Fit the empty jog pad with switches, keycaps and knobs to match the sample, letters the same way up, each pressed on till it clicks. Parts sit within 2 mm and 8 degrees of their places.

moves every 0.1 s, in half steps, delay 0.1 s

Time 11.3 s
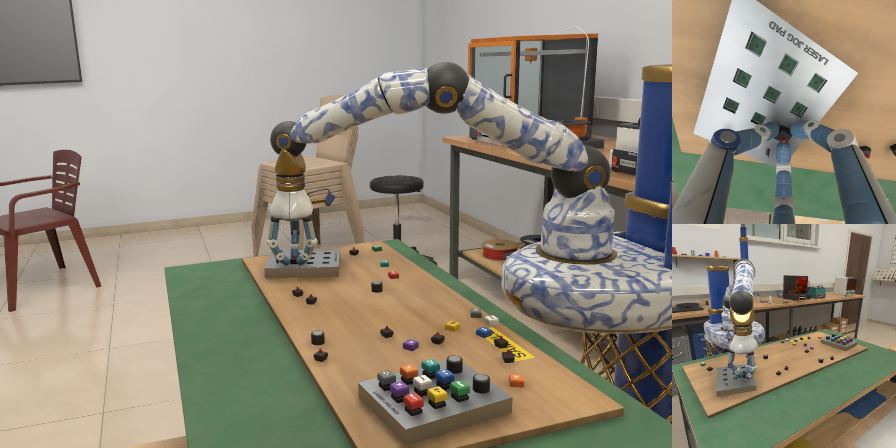C514 R474602575500600500496500400018t500484646i515509646m485508646e550516561

Rm498501500
Ri502502500m498501500
R500490500t500499500m498501500
R500472500m499501500
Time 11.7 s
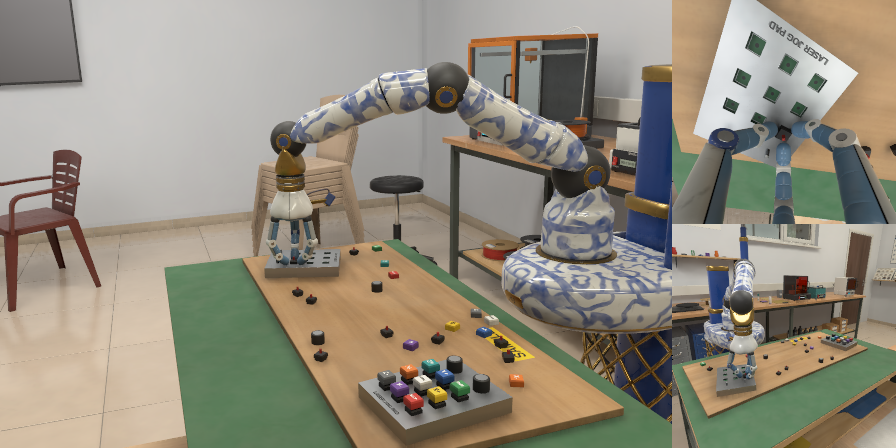C514 R474603575500600500496500400021t500483646i516510645m483509646e550516561

R500468502t500503501i499498501m503499501
Rt500503501m503499501
R500496500t500503501i498498501
Rt500505500i496498500m504498500
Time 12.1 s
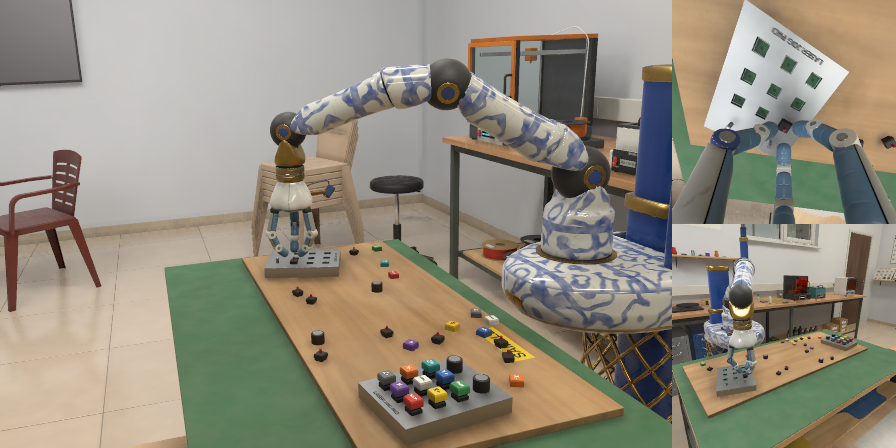C514 R474598575500600500496500400020t500484647i517510646m484509647e551514562

Rt500505500i496498500m505497500
Rt500505500i496497500
Rt500505500i496497500m505497500
Rt500505500i496497500m505497500
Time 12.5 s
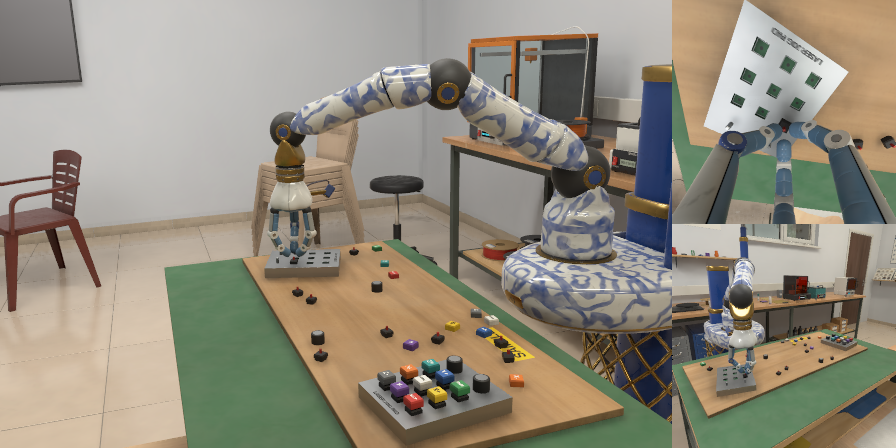C514 R474598575500600500496500400010t500489647i513508647m488507647e551514562

Rt500505500i495498500m505497500
Rt500504500i495498500m505497500
R500506500i495497500m505497500
R500516500t500502499i497498499m503498499
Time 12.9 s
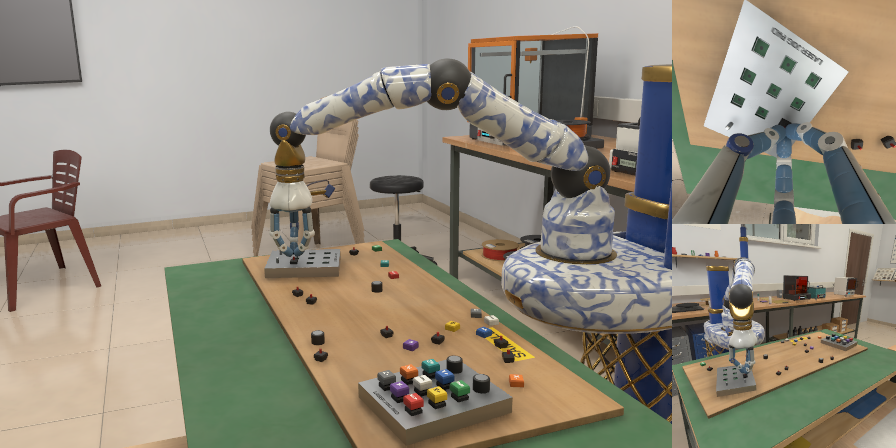C514 R474598575500600500496500400001t500494647i509505647m492505648e551514562

R500524500t500506497i494496497m507496496
R500524500t500507497m507496495
R500522500t500508497i492496496m509495495
Ri492496496
